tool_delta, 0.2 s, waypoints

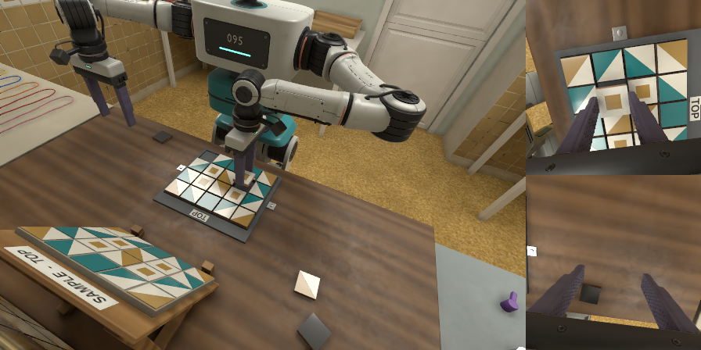R -389 426 623, 0 100 0, -91 0 42, 90. L -8 497 487, 0 100 0, -42 0 -91, 47. Base. Camera 555, 6 71 70, 100 -9 0

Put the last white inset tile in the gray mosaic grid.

R500500500500500500500 L500500510500500500490 B500500500
